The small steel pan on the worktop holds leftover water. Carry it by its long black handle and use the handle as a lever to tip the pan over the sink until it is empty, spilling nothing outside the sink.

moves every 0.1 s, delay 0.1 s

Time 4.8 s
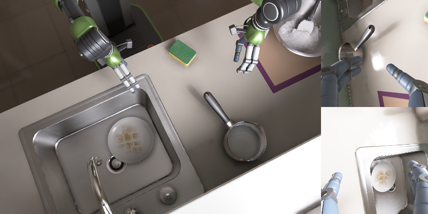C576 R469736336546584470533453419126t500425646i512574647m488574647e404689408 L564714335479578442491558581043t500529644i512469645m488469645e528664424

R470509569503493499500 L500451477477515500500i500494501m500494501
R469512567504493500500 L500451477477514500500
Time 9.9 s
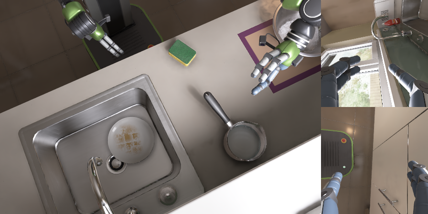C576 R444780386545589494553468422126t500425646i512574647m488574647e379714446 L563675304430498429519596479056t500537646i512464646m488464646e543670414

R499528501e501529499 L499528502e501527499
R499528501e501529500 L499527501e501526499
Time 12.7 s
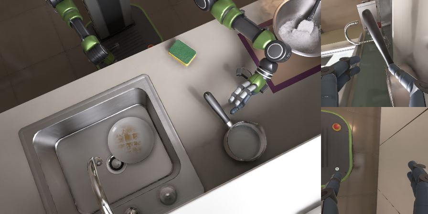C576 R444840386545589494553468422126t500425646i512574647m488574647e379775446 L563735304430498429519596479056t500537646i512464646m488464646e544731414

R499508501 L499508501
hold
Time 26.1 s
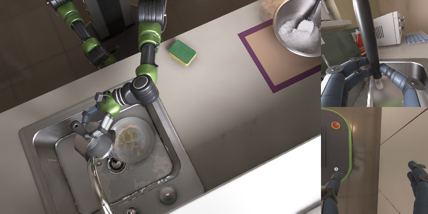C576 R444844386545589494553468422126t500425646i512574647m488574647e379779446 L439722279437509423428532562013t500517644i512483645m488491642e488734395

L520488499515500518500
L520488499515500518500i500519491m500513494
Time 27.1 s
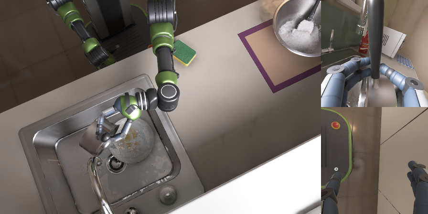C576 R444844386545589494553468422126t500425646i512574647m488574647e379779446 L455715275434509426427471562012t500516644i512485644m488489643e497728392

L515496497509499511500
L512497498507499510500
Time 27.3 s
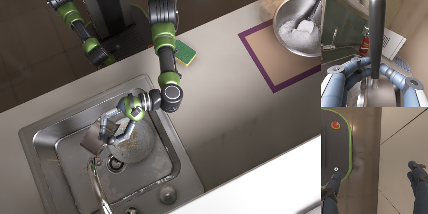C576 R444844386545589494553468422126t500425646i512574647m488574647e379779446 L458715274434509425429461559012t500516644i512486644m488489643e499726391

L508497499505499507500m500517492
hold
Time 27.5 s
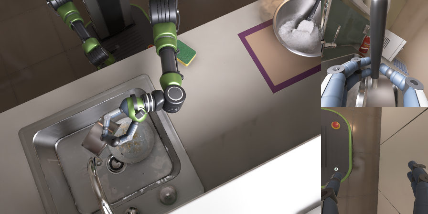C576 R444844386545589494553468422126t500425646i512574647m488574647e379779446 L459715274434508426430457557012t500516644i512486644m488489643e500726391

hold
L501498502t500479491i500515494m500518491
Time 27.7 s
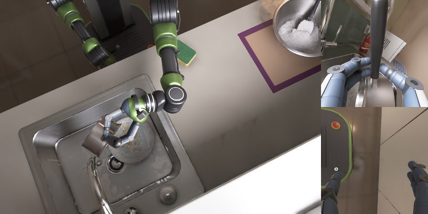C576 R444844386545589494553468422126t500425646i512574647m488574647e379779446 L460715273434508425431455556012t500516644i512486644m488489643e500726391

hold
hold
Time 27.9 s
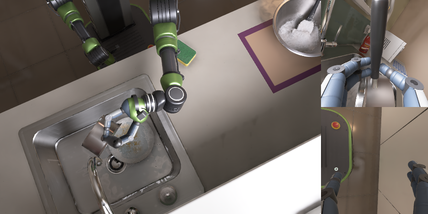C576 R444844386545589494553468422126t500425646i512574647m488574647e379779446 L460715273434508425431455556012t500516644i512486644m488489643e500726391

hold
hold
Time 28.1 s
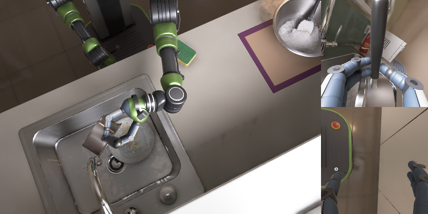C576 R444844386545589494553468422126t500425646i512574647m488574647e379779446 L460715273434508425431455556012t500516644i512486644m488489643e500726391

hold
hold
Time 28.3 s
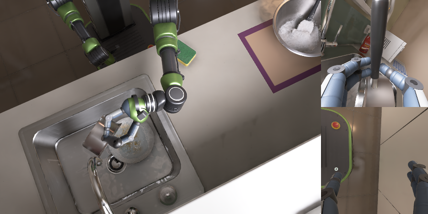C576 R444844386545589494553468422126t500425646i512574647m488574647e379779446 L460715273434508425431455556012t500516644i512486644m488489643e500726391

hold
hold
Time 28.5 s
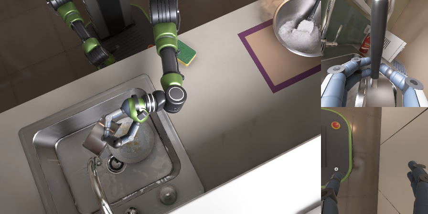C576 R444844386545589494553468422126t500425646i512574647m488574647e379779446 L460715273434508425431455556012t500516644i512486644m488489643e500726391

hold
Li500514494m500519490
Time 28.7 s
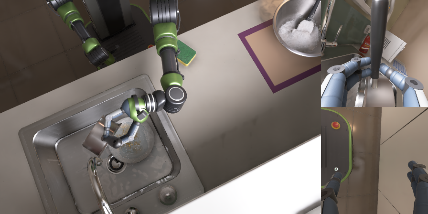C576 R444844386545589494553468422126t500425646i512574647m488574647e379779446 L460715273434508425431455556012t500516644i512486644m488489643e500726391

hold
hold
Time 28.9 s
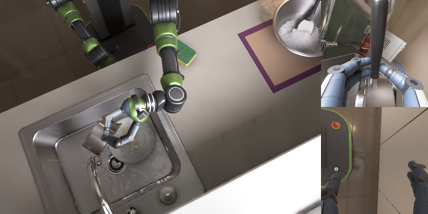C576 R444844386545589494553468422126t500425646i512574647m488574647e379779446 L460715273434508425431455556012t500516644i512486644m488489643e500726391

hold
hold
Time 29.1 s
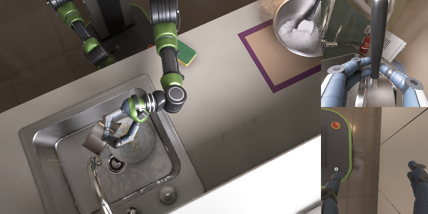C576 R444844386545589494553468422126t500425646i512574647m488574647e379779446 L460715273434508425431455556012t500516644i512486644m488489643e500726391

hold
hold
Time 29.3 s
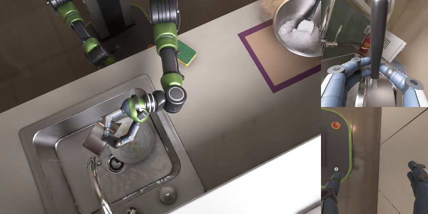C576 R444844386545589494553468422126t500425646i512574647m488574647e379779446 L460715273434508425431455556012t500516644i512486644m488489643e500726391

L506495504497500497500i500513495
L512492506493501492500
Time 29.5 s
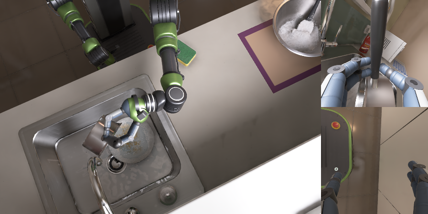C576 R444844386545589494553468422126t500425646i512574647m488574647e379779446 L460715273434508425431455556012t500516644i512486644m488489643e500726391

L519488508489501486500
L523486509487501483500
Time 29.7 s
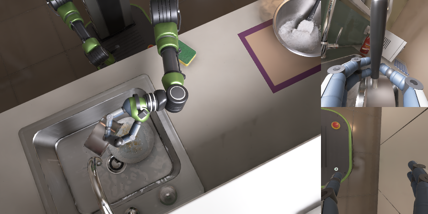C576 R444844386545589494553468422126t500425646i512574647m488574647e379779446 L462714274434508425429460558012t500516644i512486644m488489643e501726391

L525486510485501481500
L525487510485502480500
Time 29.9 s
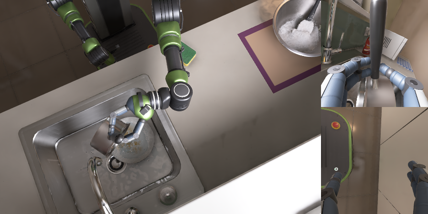C576 R444844386545589494553468422126t500425646i512574647m488574647e379779446 L465712275435509425426472561012t500516644i512486644m488489643e502725391

L524488510484502479500
L525489510484503479500m500519489
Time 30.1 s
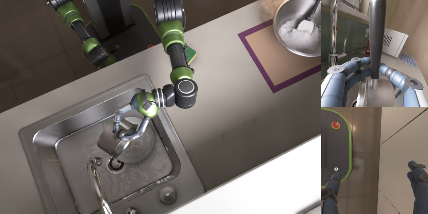C576 R444844386545589494553468422126t500425646i512574647m488574647e379779446 L469710276435510425424485563012t500516644i512486644m488489642e504725391

L526490510484503479500
L526491509484504480500
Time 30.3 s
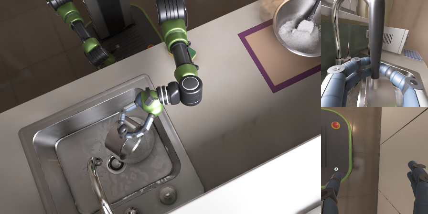C576 R444844386545589494553468422126t500425646i512574647m488574647e379779446 L473709278435511425424499565012t500516644i512485644m488490642e506724391

L527492509483504480500
L527494508483504480500
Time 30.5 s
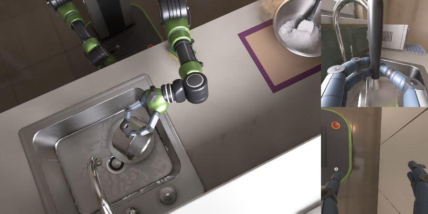C576 R444844386545589494553468422126t500425646i512574647m488574647e379779446 L477708279435512425426513566012t500516644i512485644m488490642e508722391

L527496508483504480500
L529498508483504480500
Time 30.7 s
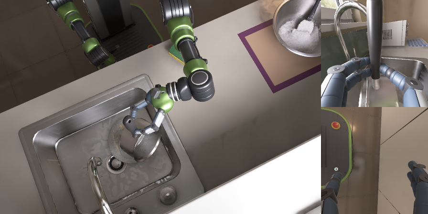C576 R444844386545589494553468422126t500425646i512574647m488574647e379779446 L481707280435512425429526566012t500516644i512485645m488490642e510721391

L530499509483505480500
L531501510483505480500
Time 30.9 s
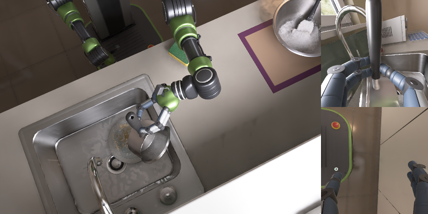C576 R444844386545589494553468422126t500425646i512574647m488574647e379779446 L485707281435512425434539564012t500517644i512485645m488490642e512720391

L532503510482504481500
L533505511482504481500
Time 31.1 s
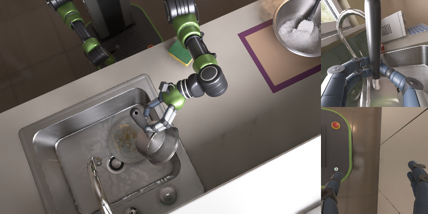C576 R444844386545589494553468422126t500425646i512574647m488574647e379779446 L490707282434513426441552562012t500517644i512485645m488490642e515719391

L535507511482504481500
L536509512481504481500
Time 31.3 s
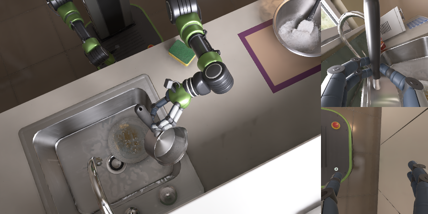C576 R444844386545589494553468422126t500425646i512574647m488574647e379779446 L495709283434512426448563558012t500517644i512485645m488491641e517720392

L537512512481504481500
L537515513481504481500
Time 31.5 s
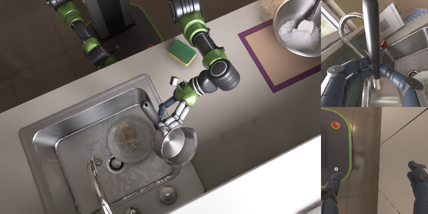C576 R444844386545589494553468422126t500425646i512574647m488574647e379779446 L500710285433512427455573552012t500517644i512485645m488491641e519721393

L538517513481505481500
L539519513480505482500
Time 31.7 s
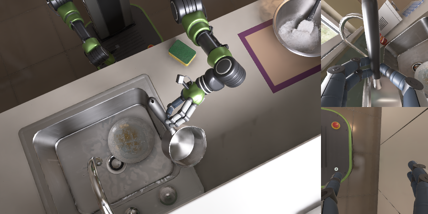C576 R444844386545589494553468422126t500425646i512574647m488574647e379779446 L506713287433511427464582546012t500517644i512485645m488491641e521723395

L539520513480505482500
L540522513480504482500
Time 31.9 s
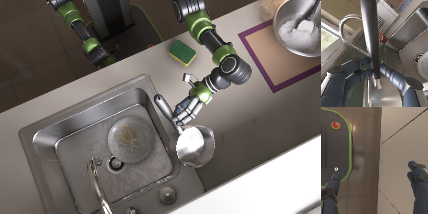C576 R444844386545589494553468422126t500425646i512574647m488574647e379779446 L514717289431510428476590536012t500517644i512485645m488491641e525726397

L540522513479504481500t500477489m500517491
L542522514479503482500
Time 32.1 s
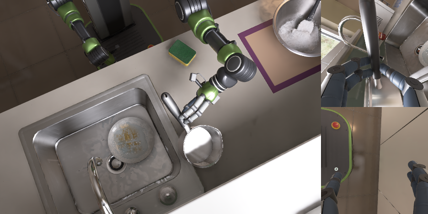C576 R444844386545589494553468422126t500425646i512574647m488574647e379779446 L518719290431509428482594529012t500517644i512484645m488491641e526727399

L546522514480503483500
L551523514482502484500
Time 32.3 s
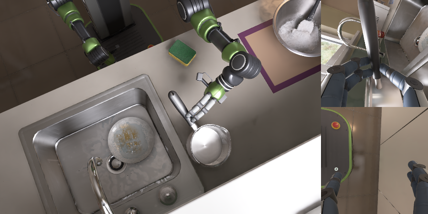C576 R444844386545589494553468422126t500425646i512574647m488574647e379779446 L526724293430508429494598517012t500517644i512484645m488491641e529731402

L553521514486501488500
L551519513490500492500
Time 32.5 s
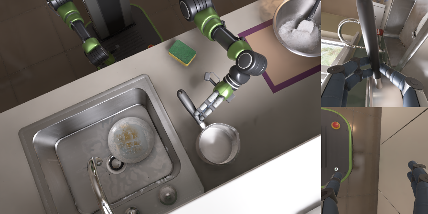C576 R444844386545589494553468422126t500425646i512574647m488574647e379779446 L532727294430507429500599510012t500517644i512484645m488491641e531732403

L545516512
L538515510
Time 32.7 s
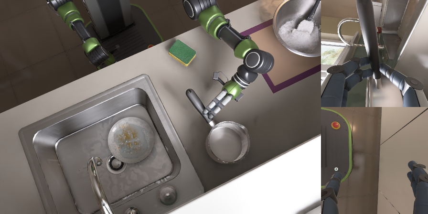C576 R444844386545589494553468422126t500425646i512574647m488574647e379779446 L540730296430507429504600505012t500517644i512484645m488491641e534732405

L529516508
L521517506
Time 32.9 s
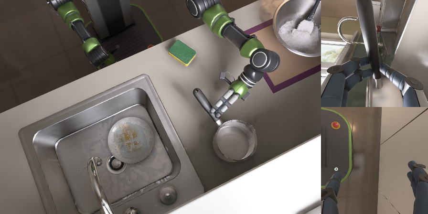C576 R444844386545589494553468422126t500425646i512574647m488574647e379779446 L546732297430506429505600504012t500517644i512484645m488491641e537731407

L513517504
L507517503
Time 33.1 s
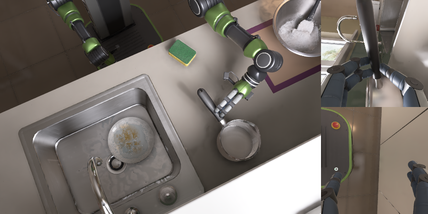C576 R444844386545589494553468422126t500425646i512574647m488574647e379779446 L550735298430506429505600504012t500517644i512484645m488491641e539730407

L502515502
L500513501
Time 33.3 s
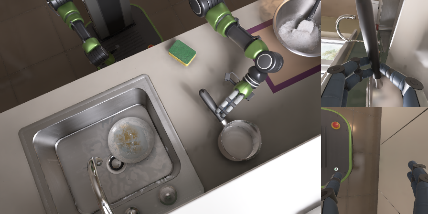C576 R444844386545589494553468422126t500425646i512574647m488574647e379779446 L551738298430506428505600504012t500517644i512484645m488491641e540730408

L499508501
hold
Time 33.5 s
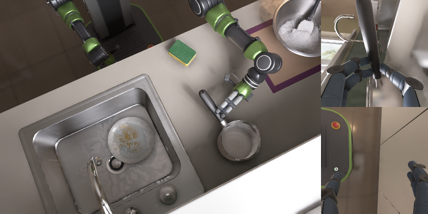C576 R444844386545589494553468422126t500425646i512574647m488574647e379779446 L551740299430506429505600504012t500517644i512484645m488491641e540730408

hold
hold
